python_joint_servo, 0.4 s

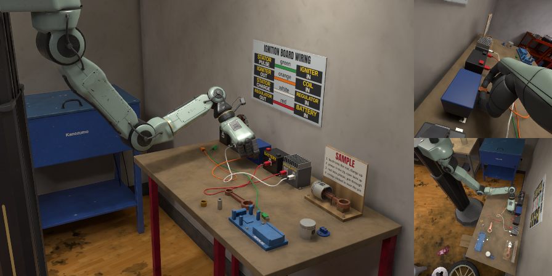R joints -25 29 80 -43 -98 99, 709 132 29, 32 3 -95, 20 -98 4, 1, tips 22 41 129, 25 68 131, 8 54 75, -14 52 67. Torso joints 564. Base. Camera 217 -1505 734, 18 92 -35, 98 -19 0
arm.servo_j([-0.439, 0.515, 1.388, -0.743, -1.717, 1.722])
arm.gripper.move(0.001)
arm.move_thumb(0.022, 0.041, 0.129)
arm.move_index(0.025, 0.068, 0.131)
arm.move_middle(0.008, 0.054, 0.075)
arm.move_ring(-0.014, 0.052, 0.067)
torso.move(0.564)
base.move(0.000, 0.000, 0.000)

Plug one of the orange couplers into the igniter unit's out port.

arm.servo_j([-0.439, 0.515, 1.390, -0.742, -1.716, 1.720])
arm.move_thumb(0.022, 0.040, 0.129)
arm.move_index(0.025, 0.069, 0.131)
